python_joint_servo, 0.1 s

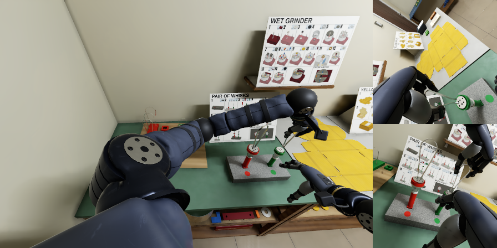R joints 61 21 -74 94 -117 43 -159, 522 110 189, -8 36 -93, 62 75 23, 96, tips 15 -12 123, 21 106 124, 4 106 125, -13 107 122, -28 104 102. L joints 56 30 -37 92 35 -87 6, 655 214 268, 10 24 -97, -93 37 0, 18, tips 15 -24 124, 15 -69 125, 6 -45 62, -10 -43 56, -22 -42 51. Torso joints 742. Base. Head 61 42. Camera 91 73 681, 36 65 -67, 88 -48 0
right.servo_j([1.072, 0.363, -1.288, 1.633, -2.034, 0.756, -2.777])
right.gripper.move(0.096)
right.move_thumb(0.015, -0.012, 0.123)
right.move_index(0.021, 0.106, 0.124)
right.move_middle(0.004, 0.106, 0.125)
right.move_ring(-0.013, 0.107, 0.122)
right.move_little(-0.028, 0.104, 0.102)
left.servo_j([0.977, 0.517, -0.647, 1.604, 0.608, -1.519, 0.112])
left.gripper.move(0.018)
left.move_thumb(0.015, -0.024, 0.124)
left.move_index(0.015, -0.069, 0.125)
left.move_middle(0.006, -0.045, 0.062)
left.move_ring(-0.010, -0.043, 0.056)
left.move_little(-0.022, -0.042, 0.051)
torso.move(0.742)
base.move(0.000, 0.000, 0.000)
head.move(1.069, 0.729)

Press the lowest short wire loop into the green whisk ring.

right.servo_j([1.072, 0.364, -1.287, 1.634, -2.033, 0.756, -2.778])
left.servo_j([0.956, 0.520, -0.650, 1.605, 0.598, -1.499, 0.114])
left.gripper.move(0.003)
left.move_thumb(0.016, -0.035, 0.121)
left.move_index(0.017, -0.059, 0.123)
left.move_middle(0.006, -0.045, 0.063)
left.move_little(-0.021, -0.042, 0.051)
